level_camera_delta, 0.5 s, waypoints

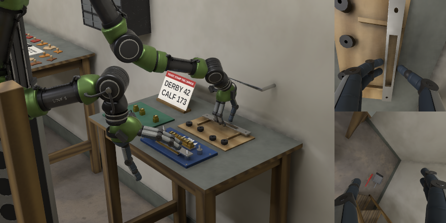R -57 659 1164, 67 74 -8, 74 -67 -8, 126, tips 0 -75 146, 12 74 147, -12 74 147. L 195 858 1811, 0 100 0, 77 0 64, 31, tips 0 25 146, 12 -23 147, -12 -23 147. Base. Camera 888, -2 41 91, 100 4 0

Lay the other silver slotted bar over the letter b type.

R500500500500500500500i500500500m500500500 L500511500500500500478t500488497i500511497m500509498 B500500500
